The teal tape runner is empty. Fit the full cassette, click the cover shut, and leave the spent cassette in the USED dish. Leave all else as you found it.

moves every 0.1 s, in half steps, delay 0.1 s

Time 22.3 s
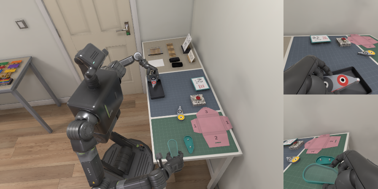C547 R521744360496561579600500505021t514524625i516575626m506545563r490543556l478542551e425742315 L499743513504573432400500495024t515480624i515429625m506455562r490457556l478458551e401723522

hold
L503498487498498500500
L509496467494498501500
L513494448494496499500
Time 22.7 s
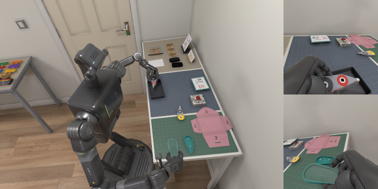C547 R520744360496561579600500505021t514524625i516575626m506545563r490543556l478542551e425742315 L500743511504572430400500494023t515481624i515429625m506455564r490457556l478458551e401723521

L516494437496494499500
L516496437498494500500
Rt504525493i501477494 L515498447502496500500
L509500467504498499500
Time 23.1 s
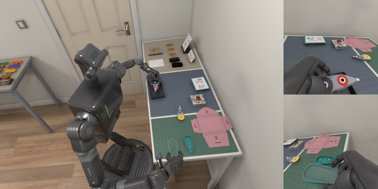C547 R521744360496561579600500505021t514524625i516575626m506545563r490543556l478542551e425742315 L503743499507571430400500490023t515481624i515429625m506455564r490457556l478458551e401725519

L505500485
hold
hold
hold
hold
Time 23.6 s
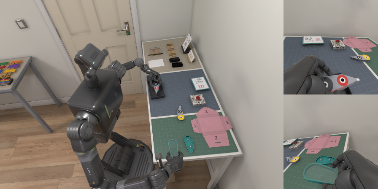C547 R520744360496561579600500505022t516524625i514575625m506545563r490543556l478542551e425742315 L503743497507571430400500490023t515481624i515429625m506455564r490457556l478458551e400725519

L503500497
hold
hold
L502498498
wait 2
L498498519496500501500
L497496542494498501500
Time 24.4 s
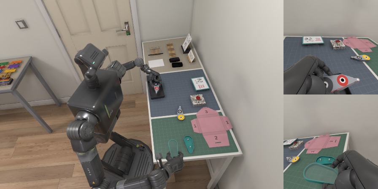C547 R521744360496561579600500505022t516524625i514575625m506545563r490543556l478542551e425742315 L503743497507571430400500490023t515481624i515429625m506455564r490457556l478458551e401725519

Rt501525493 L495496559
L493498561
L495502552502500502500
L496502538504500501500
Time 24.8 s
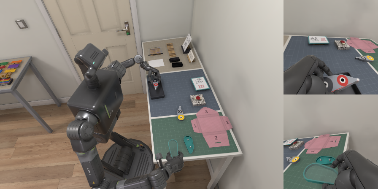C547 R520744360496561579600500505022t515524625i514575625m506545563r490543556l478542551e425742315 L502743510507570429401499489023t515481624i515429625m506455564r490457556l478458551e401724521

L499502521
hold
hold
hold
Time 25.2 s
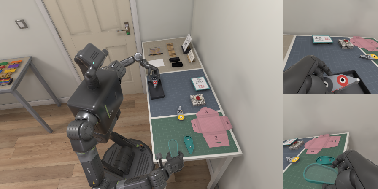C547 R521744360496561579600500505022t515524625i514575625m506545563r490543556l478542551e425742315 L501743513507571430401499489023t515481624i515429625m506455564r490457556l478458551e402724522

Lt502493499
L503498493
L503496477
L507494457498500498500
L507494441
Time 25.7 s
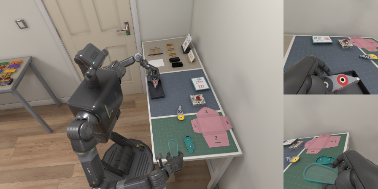C547 R521744360496561579600500505022t515524625i514575625m506545563r490543556l478542551e425742315 L502743510507571430401499489023t516481624i515429625m506455564r490457556l478458551e401724521

L508498435
L507500441502500500500
L506500456504500499500t499493499
L504500474
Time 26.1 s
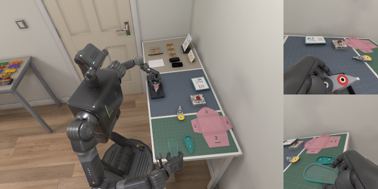C547 R521744360496561579600500505022t515524625i514575625m506545563r490543556l478542551e425742315 L503743498508571430401500489023t516481624i515429625m506455564r490457556l478458551e400726519

Rt501525493
hold
hold
L499510515504500501500
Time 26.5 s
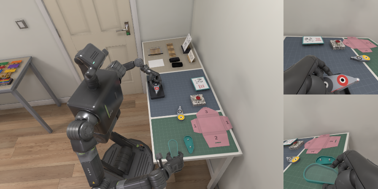C547 R521744360496561579600500505022t514524625i514575625m506545563r490543556l478542551e425742315 L503743496508571430401501489023t515480624i515429625m506455564r490457556l478458551e400726518

L497522533509500502500
L494532546511500504500
L495538550511500502500
L497544540509500502500
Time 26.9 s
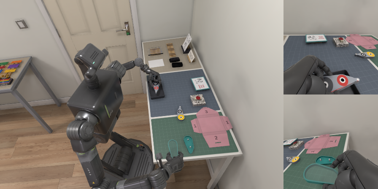C547 R520744360496561579600500505022t514524625i514575625m506545563r490543556l478542551e425742315 L502749505507576435401500489023t515480624i515429625m506455564r490457556l478458551e400725519

L499544523506500501500
L500538508504500501500
L500530500
L502518498
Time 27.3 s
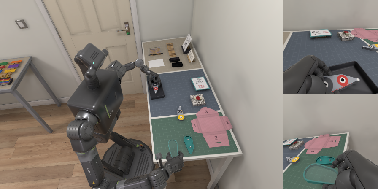C547 R521744360496561579600500505022t514524625i514575625m506545563r490543556l478542551e425742315 L502757508506578437401499489023t515480624i515429625m506455564r490457556l478458551e400727517

hold
Lt501492499i501508499
Lt501491499i501510498m500500499
Lt501489498i501511497
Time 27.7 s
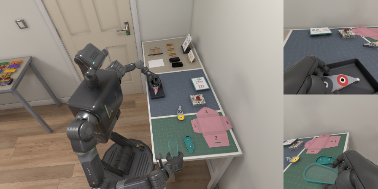C547 R520744360496561579600500505022t514524625i514575625m506545563r490543556l478542551e425742315 L502758508506578438401500489023t515480624i515429625m506455563r490457556l478458551e400727517

Lt501494499i501506499
L502500500t499500500i500499500m500500501
Lt500501500i500498500m500500501
Lt500502500i500498500
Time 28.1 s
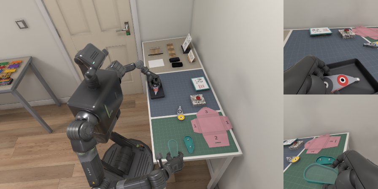C547 R520744360496561579600500505022t514524625i514575625m506545563r490543556l478542551e425742315 L502758508506578438401500489025t515482624i515427625m506455564r490457556l478458551e400727517

Lt500502500i500498500
Lt500503500i500497500
L502488498t500508500i500491500m500501504r500500503l501502503
L502468498t500506500m500500506r500501504l500502503
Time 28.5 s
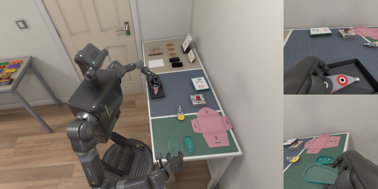C547 R521744360496561579600500505022t514524625i514575625m506545563r490543556l478542551e425742315 L502757508506578437401499489033t515487624i515421625m506456566r490458558l478459552e400727517

L503448495498504500500m500500506r501503505l501502506
L508440488498512500500m500500506r500502505l500501504
L517446474496528501500r500500504l500500502
L528460459492546500500m500501503r500499503l500500502
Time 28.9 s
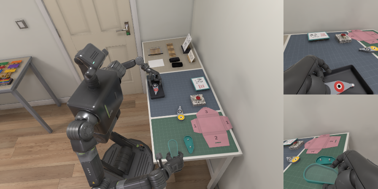C547 R520744360496561579600500505022t514524625i514575625m506545563r490543556l478542551e425742315 L503747505500577436400499499037t515489624i515418625m506456572r490460563l478460557e404723524

L534474451488556503500r500500502
L535478447488560503500m500500501r500500502
L534480443489560505500l501500501
L534482441487560505500r500500501
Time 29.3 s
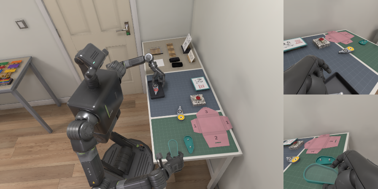C547 R521744360496561579600500505022t514524625i514575625m506545563r490543556l478542551e425742315 L509742495471571436408499540037t515489624i515418625m506456574r490459565l478461559e425721535

L536486441487562507500e630468538
L536492441490560509500l500500501
L533496445492556508500
L526500451494548508500
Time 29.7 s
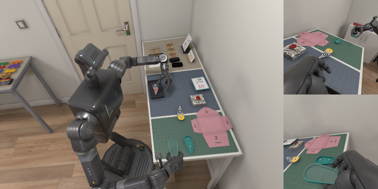C547 R521744360496561579600500505022t514524625i514575625m506545563r490543556l478542551e425741315 L515740484442564450434499575037t515489624i515418625m506456574r490459566l479461559e453714541

L522500454495544507500
L520500454497542505500
L522500454497542505500e590534445
L523500450497546505500
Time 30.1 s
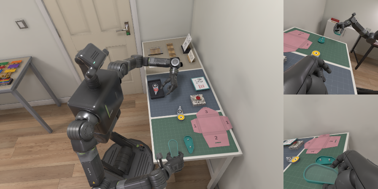C547 R521744360496561579600500505022t514524625i514575625m506545563r490543556l478542551e425741315 L519740476426559469461499592037t515489624i515418625m506456574r490459566l479461560e473715534

L526498443499552504500e603524421
L527498438498558502500e609500420
L526496441500556498500e600484424
L522496444499552496500e586472429
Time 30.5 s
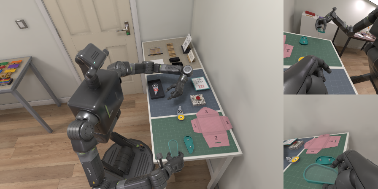C547 R521744360496561579600500505022t514524625i514575625m506545563r490543556l478542551e425742315 L524740465418557500499500600037t515489624i515418625m506456574r490459566l479461560e494717518

L518496445498552492500e582452436
L518496445498552490500e580434437
L518496445495554489500e576426429
L518496445493556485500e570424421
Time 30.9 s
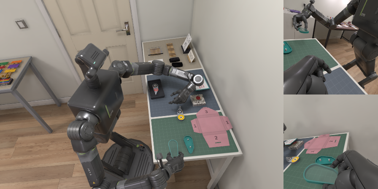C547 R521744360496561579600500505022t514524625i514575625m506545563r490543556l478542551e425741315 L529740454429563532542501591037t515489624i515418625m506456574r490459566l479461560e511705504

L518496445490558482500e559430417
L517498447487558480500e545442418
L515500449483556479500e532454425
L515504449477554481500e523454431
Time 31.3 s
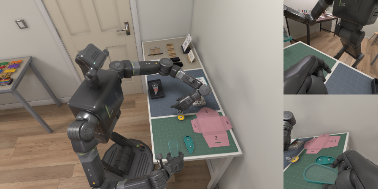C547 R521744360496560580600500505022t514524625i514575625m506545563r490543556l478542551e425742315 L534741444452574548571501570037t515489624i515418625m506456574r490459566l479461560e521693487

L516506451473552481500e519452438
L515510456471552482500e511464450
L513512460467550483500e506482464
L514512462464548488500
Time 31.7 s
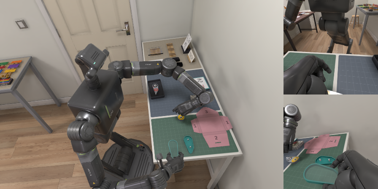C547 R521744360496560580600500505022t514524625i514575625m506545563r490543556l478542551e425741315 L538743435480588544592502539037t515489624i515418625m506456574r490459566l479461560e524686476

L513510466467544489500
L510510471472538492500
L509508477474532494500
L507506484481524496500
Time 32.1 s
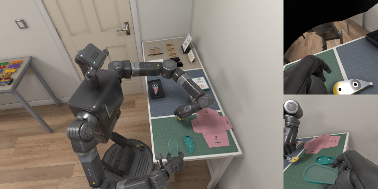C547 R521744360496560580600500505022t514524625i514575625m506545563r490543556l478542551e425741315 L542746427497597525600501509037t515489624i515418625m506456574r490459566l479461560e524686473

L504502491487516497500
L501500496
hold
hold
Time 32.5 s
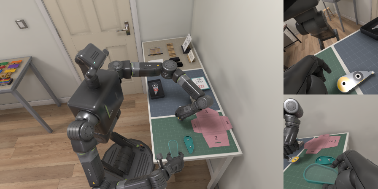C547 R521744360496560580600500505022t514524625i514575625m506545563r490543556l478542551e425741315 L543747426499598522600500504037t515489624i515418625m506456574r490459566l479461560e524686472

hold
L498498500498500500500
L498500502
L496512517
L494528538
L495542548
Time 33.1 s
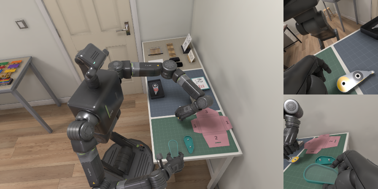C547 R521744360496560580600500505022t514524625i514575625m506545563r490543556l478542551e425741315 L542750429499598521600500504037t515489624i515418625m506456574r490459566l479461560e524688476

L494548546e492514537
L495542534498500498500
L496532519
L498520509
